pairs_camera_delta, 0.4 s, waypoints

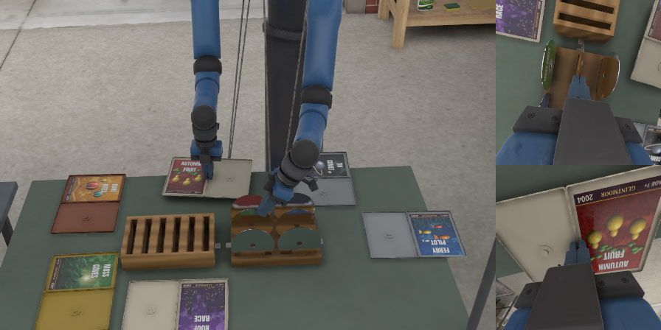R -127 30 1989, 2 78 63, -100 -4 8, 5. L 41 127 1713, -48 70 53, -3 -61 79, 0. Base. Camera 1303, -2 -78 -63

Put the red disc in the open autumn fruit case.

R: position x=-3 y=+17 z=+16 rotation rx=-0.3 ry=-5.0 rz=-4.0 grip=+17 | L: position x=-2 y=-52 z=-26 rotation rx=-14.2 ry=+0.7 rz=+0.1 grip=+1 | base forward=+0 left=+0 turn_left=+0.0
